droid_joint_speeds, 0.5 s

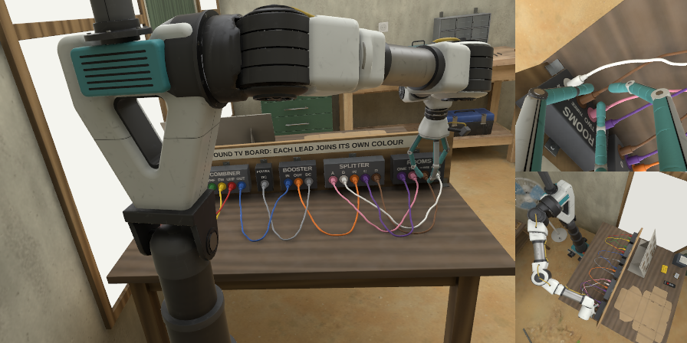R joints 72 52 -88 64 85 -65 -115, 666 -506 75, 13 2 -99, -60 79 -6, 28, tips 0 -20 200, 18 10 199, -17 10 199. Torso joints 485. Base. Camera -497 -338 616, 87 29 -40, 27 -96 -11

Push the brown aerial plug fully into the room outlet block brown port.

[-0.02, -0.03, 0.01, -0.06, 0.00, 0.02, -0.03, 0.84, 0.000, 0.000, 0.000, 0.000, 0.000, 0.000, 0.000, 0.000, 0.000, 0.000, 0.000, 0.000, 0.000]
